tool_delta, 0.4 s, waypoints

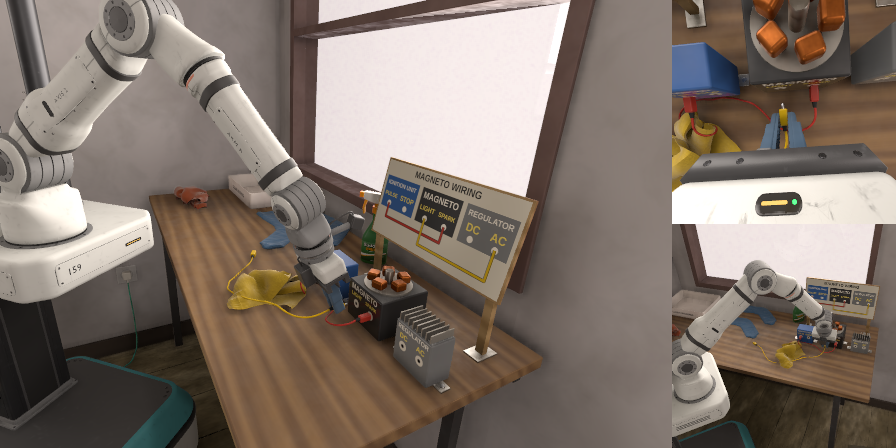R 18 396 631, 32 93 17, 49 0 -87, 11. Base. Camera 449, 2 35 94, 100 -5 0

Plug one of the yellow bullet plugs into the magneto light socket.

R502501505500500500489
